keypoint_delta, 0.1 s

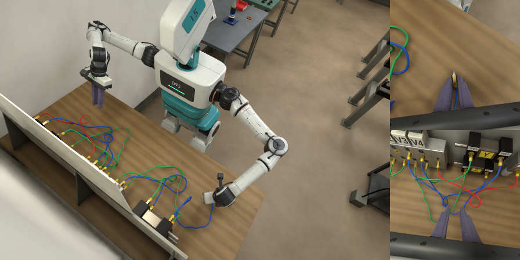R -411 854 719, -20 94 -29, -83 0 56, 26. L 183 1079 348, -6 95 32, 98 0 20, 15. Base. Camera 1095, 8 82 57, 100 -9 0

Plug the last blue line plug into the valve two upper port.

R500500500 L500495501485500497514500503 B500500500
